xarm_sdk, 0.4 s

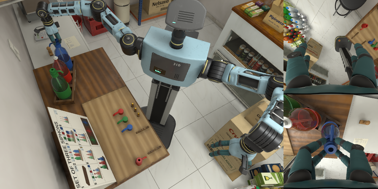R 64 -755 295, -1 -1 -100, -54 -84 2, 19, tips 18 -17 132, 19 18 132, -19 18 131, -19 -18 131. L 465 346 445, 0 0 -100, 0 -100 0, 112, tips 19 66 131, 19 -66 131, -19 -66 131, -19 66 131. Base. Camera 780 47 1165, -52 -14 -84, -35 94 7
right.set_servo_cartesian([64.3, -755.3, 294.7, 178.9, 0.3, -32.5])
right.set_gripper_position(141)
right.move_thumb(18.1, -17.1, 131.7)
right.move_index(18.6, 17.7, 131.6)
right.move_middle(-18.6, 17.9, 131.1)
right.move_ring(-18.6, -17.8, 131.2)
left.set_servo_cartesian([464.9, 345.6, 444.8, 180.0, 0.1, 0.1])
left.set_gripper_position(850)
left.move_thumb(18.6, 66.1, 131.0)
left.move_index(18.6, -66.1, 131.0)
left.move_middle(-18.6, -66.1, 131.0)
left.move_ring(-18.6, 66.1, 131.0)
base.move(0.0, 0.0, 0.0)

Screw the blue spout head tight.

right.set_servo_cartesian([64.4, -754.5, 284.8, 178.9, 0.3, -33.1])
right.set_gripper_position(0)
right.move_thumb(18.2, -15.6, 130.8)
right.move_index(18.6, 8.6, 130.8)
right.move_middle(-18.6, 16.2, 130.7)
right.move_ring(-18.6, -10.0, 130.8)
left.set_servo_cartesian([465.1, 345.6, 444.7, 180.0, 0.2, 0.1])
base.move(0.1, 0.0, 0.0)
